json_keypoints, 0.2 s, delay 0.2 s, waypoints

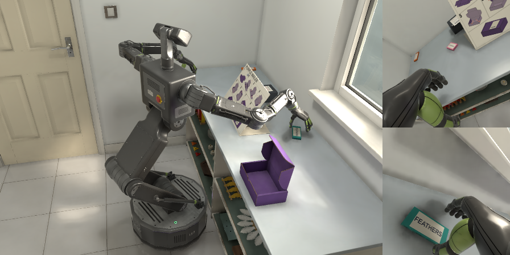R 624 -444 819, -3 -2 -100, 62 -79 0, 75, tips 15 2 124, 21 92 126, 4 92 125, -13 93 122, -27 92 108. L 417 346 903, -1 -1 -100, -94 34 1, 74, tips 15 -2 124, 21 -91 125, 4 -91 125, -13 -92 122, -27 -91 108. Base. Camera -855 -1323 1905, 51 65 -56, 79 -61 1
{"right": {"points": [628.4, -440.8, 939.4, 595.2, -406.5, 819.5, 653.8, -480.9, 819.4], "thumb": [14.5, 1.9, 124.4], "index": [21.3, 91.6, 125.5], "middle": [3.8, 91.6, 125.0], "ring": [-13.0, 92.6, 121.5], "little": [-27.1, 92.0, 108.2]}, "left": {"points": [417.9, 347.5, 1023.1, 372.6, 362.5, 903.4, 460.9, 330.5, 902.9], "thumb": [14.9, -2.2, 124.4], "index": [21.4, -91.1, 124.9], "middle": [3.8, -91.1, 124.9], "ring": [-12.8, -92.2, 122.0], "little": [-27.3, -91.2, 108.5]}, "base": [0.0, 0.0, 0.000]}

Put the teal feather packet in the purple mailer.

{"right": {"points": [625.7, -440.5, 916.6, 592.3, -406.2, 796.7, 651.3, -480.8, 796.6], "thumb": [14.6, 1.8, 124.4], "index": [21.3, 92.3, 125.5], "middle": [3.8, 92.4, 125.0], "ring": [-12.9, 92.8, 121.5], "little": [-27.3, 93.6, 108.0]}, "left": {"points": [417.6, 347.4, 1023.2, 372.6, 362.4, 903.4, 460.6, 330.4, 903.0], "thumb": [14.9, -2.1, 124.4], "index": [21.4, -91.3, 124.9], "middle": [3.8, -91.3, 124.9], "ring": [-12.8, -91.7, 122.0], "little": [-27.8, -93.5, 108.2]}, "base": [-0.1, 0.0, 0.000]}
